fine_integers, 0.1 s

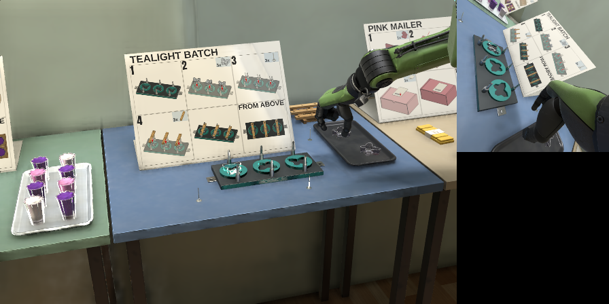R 332 -440 89, -4 -26 -97, 94 -33 5, 25, tips 15 19 124, 15 75 125, 6 43 74, -10 40 66. Base. Camera 204 845 648, 27 -86 -44, -96 -29 -3
33220,-44039,8909,24048,16874,-2655,2482,1469,1918,12444,1493,7478,12527,638,4322,7369,-976,3991,6558,0,0,0

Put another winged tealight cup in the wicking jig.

29950,-46625,8577,25791,15114,-2708,2475,1480,1992,12446,1494,7474,12527,638,4328,7385,-980,4006,6493,0,0,-1
